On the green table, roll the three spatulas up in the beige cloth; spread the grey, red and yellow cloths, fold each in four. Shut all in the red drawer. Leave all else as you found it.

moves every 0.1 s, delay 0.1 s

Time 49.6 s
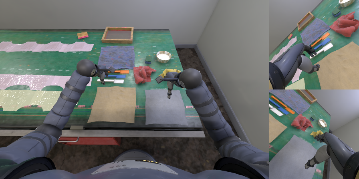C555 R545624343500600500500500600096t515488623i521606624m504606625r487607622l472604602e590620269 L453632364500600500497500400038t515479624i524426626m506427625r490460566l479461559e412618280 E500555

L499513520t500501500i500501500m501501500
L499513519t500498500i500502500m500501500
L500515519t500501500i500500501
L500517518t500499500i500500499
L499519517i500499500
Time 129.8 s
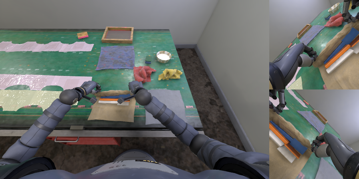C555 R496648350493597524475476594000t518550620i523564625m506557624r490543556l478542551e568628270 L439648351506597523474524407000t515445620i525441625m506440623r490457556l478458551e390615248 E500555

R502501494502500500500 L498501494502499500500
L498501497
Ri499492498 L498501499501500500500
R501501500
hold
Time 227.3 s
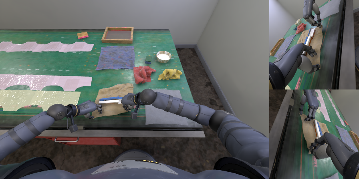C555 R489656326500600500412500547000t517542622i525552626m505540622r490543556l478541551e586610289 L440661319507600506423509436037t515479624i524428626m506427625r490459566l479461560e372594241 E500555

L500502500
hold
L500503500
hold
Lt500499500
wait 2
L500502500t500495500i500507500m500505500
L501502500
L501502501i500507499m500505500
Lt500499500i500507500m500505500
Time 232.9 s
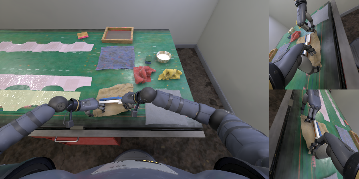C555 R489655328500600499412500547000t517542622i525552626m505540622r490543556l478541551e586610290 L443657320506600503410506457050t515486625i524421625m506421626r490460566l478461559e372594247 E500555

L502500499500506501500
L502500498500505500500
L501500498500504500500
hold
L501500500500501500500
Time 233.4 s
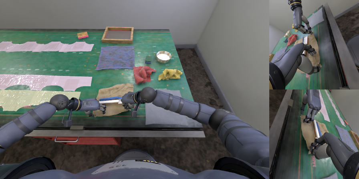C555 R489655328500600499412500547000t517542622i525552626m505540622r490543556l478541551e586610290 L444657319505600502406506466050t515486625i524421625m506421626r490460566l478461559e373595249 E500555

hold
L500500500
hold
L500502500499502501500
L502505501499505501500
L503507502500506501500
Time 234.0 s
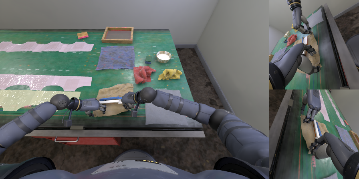C555 R489655328500600499412500547000t517542622i525552626m505540622r490543556l478541551e586610290 L444658319505600502406505468050t515486625i524421625m506421626r490460566l478461559e373596250 E500555

L503507503500506501500
L502505502499505501500
L501501500
hold
hold
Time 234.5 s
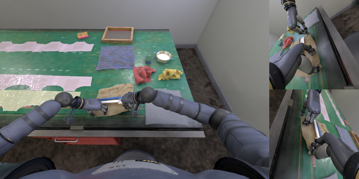C555 R489655327500600499412500547000t517542622i525552626m505540622r490543556l478541551e586609290 L445660320503600500403503476050t515486625i524421625m506421626r490460566l478461559e376598253 E500555

L500500500
L500501500
hold
L500501500
L500502500
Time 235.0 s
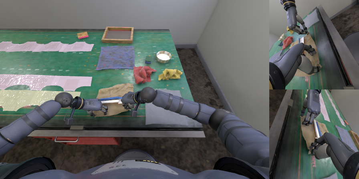C555 R489655328500600499412500547000t517542622i525552626m505540622r490543556l478541551e586610290 L445661320503600500403503476050t515486625i524421625m506421626r490460566l478461559e376598253 E500555

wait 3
L501502500
hold
L500502500
hold
hold
Lt500495500i500505500m500506500
hold
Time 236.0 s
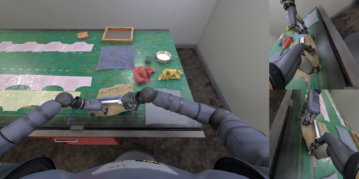C555 R489655328500600499412500547000t517542622i525552626m505540622r490543556l478541551e586610290 L445661320503600500403503476051t515486625i524421625m506421626r490460566l478461559e376599253 E500555

L501502500t500495500i500505500m500506499
L502502500t500495500i500505500m500506500
L503502500i500505500m500506500
Lt500499500i500505500m500505500
L503501501i500505500m500506500
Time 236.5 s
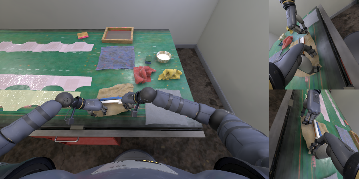C555 R489655328500600499412500547000t517542622i525552626m505540622r490543556l478541551e586610290 L446661320502600500403502476040t515485625i524430625m506431626r490460566l478461559e376599254 E500555

Li500505500m500505500
L502501500i500505500m500505500
L502501500i500505500m500506500
Li500505500m500506500
L502501501i500505500m500506500
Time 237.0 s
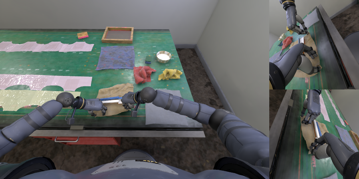C555 R489655328500600499412500547000t517542622i525552626m505540622r490543556l478541551e586610290 L446661320503600500403503476035t515488625i524437625m506439626r490460566l478461559e376599254 E500555

Li500505500m500506500
L503502500i500505500m500506500
Li500505500m500506500
L502501500i500506500m500506500
L502502501i500506500m500506500
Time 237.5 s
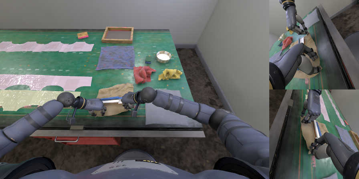C555 R489655328500600499412500547000t517542622i525552626m505540622r490543556l478541551e586610290 L447661320503600500403503476028t515489625i524445626m506448626r490460566l478461559e377600254 E500555

Li500506499m500504499
L501502500t500491499i499502499
Lt501482498i498505498m499506497r500500499l501500499
L500502500t501474496i497507497m499509495r500500497l501500497
Lt502473494i497510496m499510494
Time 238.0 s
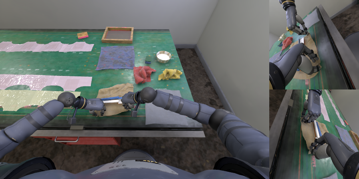C555 R490655328500600499412500547000t517542622i525552626m505540622r490543556l478541551e587610290 L448661320503600500403503476010t515479624i523453624m506456624r490460565l479461559e377600254 E500555

Lt502481495i498508497r500500497l501500497
L501501500t502483495i498507497m499505497r500500497
Ll500500498
L501502499t502483495r500500497l500500498
Ll500500498
Lt502482495r500499497l500499498
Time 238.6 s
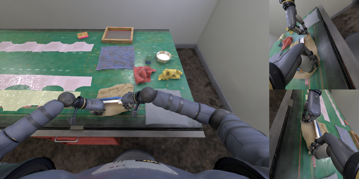C555 R490655328500600499412500547000t517542622i525552626m505540622r490543556l478541551e586610290 L448661321503600500403503476000t515470623i521456623m505458623r490460560l479460554e377600254 E500555

Ll500499498
Lr500499498
Li499508496r500499498l500499499
L501502500t502482494l500499499
L500500500r499499499
R500499500501500500500 L500498500r499498499
R500499501 L500495501
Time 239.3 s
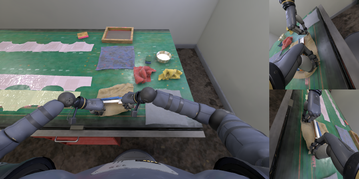C555 R489655328500600499412500547000t517542622i525552626m505540622r490543556l478541551e586610290 L448661320503600500403503476000t515469623i520455624m505458623r490458556l478459551e377600254 E500555

R501499501 L499492502501500499500
L499492502
R500499501 L499493502500500500500
R500498502 L499493503499500500500
R501498502499500500500 L499494504498500500500
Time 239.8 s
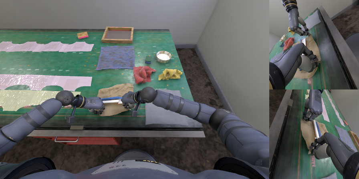C555 R490654328500600500412500547000t517542622i525552626m505540622r490543556l478541551e587609290 L447658321504600501403504476000t515469623i520455624m505458623r490457556l478458551e376599255 E500555

R501498503497500500500 L499494505498500500500
R500498504497500500500 L499494505497500500500
R500498504497500500500 L499494506496500500500
R500498503497500500500 L499495506496500500500
R500497504497500500500 L500495506497500500500
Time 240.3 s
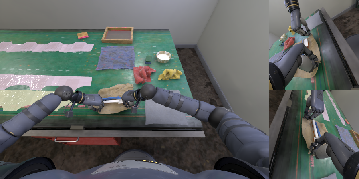C555 R490653330500600495412502547000t517542622i525552626m505540622r490543556l478541551e586608292 L447654324504600496403503476000t515469623i520455624m505458623r490457556l478458551e377599258 E500555

R501497504496500500500 L500496506497500500500
R501498505496500500500 L499496506497500500500
R501498505497500500500 L499496507497500500500
R501498505497500500500 L500496507497500500500
R500498506497500500500 L500497507497500500500
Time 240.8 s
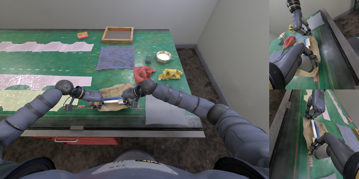C555 R490652332500599489412505547000t517542622i525552626m505540622r490543556l478541551e585606294 L446652327504599490403501476000t515469623i520455624m505458623r490457556l478458551e379600263 E500555

R500497507497500500500 L499497507497500500500
R500497506497500500500 L499497507496500500500
R500498506496500500500 L500497508496500500500
R501498507496500500500 L500497508497500500500
R501498506497500500500 L499498506497500501500
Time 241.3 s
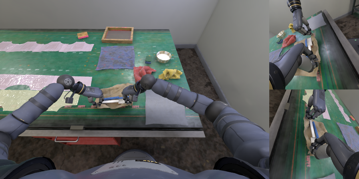C555 R490650335500598482412508547000t517542622i525552626m505540622r490543556l478541551e583605297 L446650331504598483403500476000t515469623i520455624m505458623r490457556l478458551e382600268 E500555

R501499504 L499499504
R500499502 L500500502
hold
hold
hold
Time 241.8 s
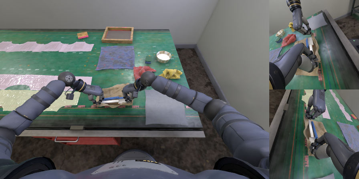C555 R490650337500598480412510546000t517542622i525552626m505540622r490543556l478541551e582604298 L446650333503598480403498476000t515469623i520455624m505458623r490457556l478458551e383601270 E500555

R502500501499500500500 L499499501499500500500
R503499502497500500500 L498498503498500500500
R504499504496500500500 L497498505496500500500
R504499504496500500500 L497498505495500500500
R503499505496500500500 L498498506496500499500
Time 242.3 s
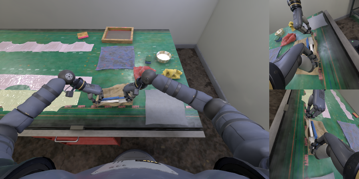C555 R492649338500597475412511546000t517542622i525552626m505540622r490543556l478541551e582603299 L445649334503597476403497476000t515469623i520455624m505458623r490457556l478458551e384601272 E500555

R501499506495500500500 L499499506496500500500
R500500506495500500500 L499500507496500500500
R501500506496500500500 L499500507496500500500
R501501507496500500500 L500500507495500500500
R500501507496500500500 L500501507495500500500
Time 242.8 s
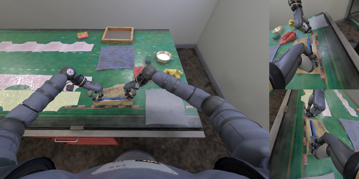C555 R492649341500594467412515545000t517542622i525552626m505540622r490543556l478541551e580602301 L444649338504595468403496476000t515469623i520455624m505458623r490457556l478458551e387601277 E500555

R500501507495500500500 L500501507496500500500
R501501507495500500500 L500501507496500501500
R501501508496500500500 L499501508496500501500
R500501508496500500500 L500502508496500500500
R500501506497500500500 L500502506497500500500
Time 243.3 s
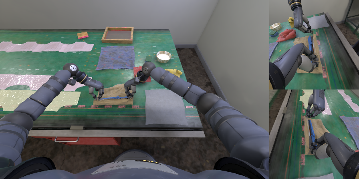C555 R493650345500591459412519543000t517542622i525552626m505540622r490543556l478541551e575601303 L444649341503592460403493477000t515469623i520455624m505458623r490457556l478458551e392601284 E500555

R500500504498500500500 L500501504497500500500
R500500502 L500500502
hold
hold
L500500500
hold
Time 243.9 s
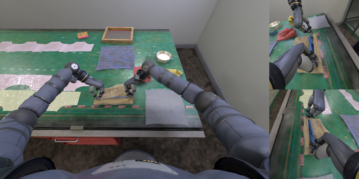C555 R492650346500590456412520543000t517542622i525552626m505540622r490543556l478541551e573600305 L444650343504590457403493477000t515469623i520455624m505458623r490457556l478458551e395601287 E500555

R501500501499500500500 L500500501
R501500502498500500500 L500500502498500500500
R500500504497500500500 L500501504497500500500
R501501506496500500500 L500502505497500500500
R500502506496500500500 L499502506497500500500
R500502505497500500500 L499503506496501500500
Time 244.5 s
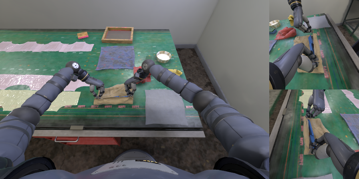C555 R493650348500588452412522542000t517542622i525552626m505540622r490543556l478541551e570599306 L444650344504589454403492477000t515469623i520455624m505458623r490457556l478458551e397600289 E500555

R501502505497500500500 L500503505496501501500
R501502505496500500500 L500503505497500501500
R501502505497500500500 L500503505497500500500
R500503505497500500500 L499503505497500500500
R500503505497500499500 L500504504497500500500
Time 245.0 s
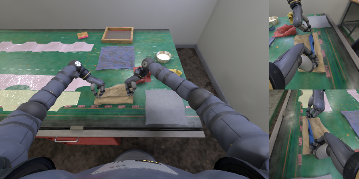C555 R493651350499585447412525540000t517542622i525552626m505540622r490543556l478541551e565598307 L444652347503585448403490478000t515469623i520455624m505458623r490457556l478458551e402599294 E500555

R500503505498500500500 L500504504497500500500
R500504505498500500500 L500504504498500500500
R501505504497500500500 L500504504498500501500
R500504503 L500504504498500501500
R500503503499500500500 L500504503499500500500
